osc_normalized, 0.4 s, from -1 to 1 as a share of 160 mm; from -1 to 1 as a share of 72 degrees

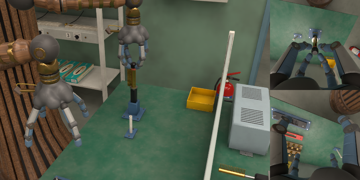R 659 -159 973, 0 0 -100, 0 100 0, 195, tips 0 -110 179, 109 0 179, 0 109 179, -109 0 179. L 573 286 1034, 0 0 -100, -98 19 0, 35, tips 0 28 179, 27 0 179, 0 -27 178, -28 0 179. Camera 1369 -505 1550, -61 61 -50, 71 70 -1

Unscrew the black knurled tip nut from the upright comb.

[0.000, 0.000, 0.000, 0.000, 0.000, 0.000, -1.00, 0.000, 0.000, 0.000, 0.000, 0.000, 0.000, 0.000, 0.000, 0.000, 0.000, 0.000, 0.000, 0.001, 0.001, -0.002, 0.002, -0.002, -0.648, 0.64, 0.000, 0.000, 0.000, 0.000, 0.000, 0.000, 0.000, 0.000, 0.000, 0.000, 0.000, 0.000]
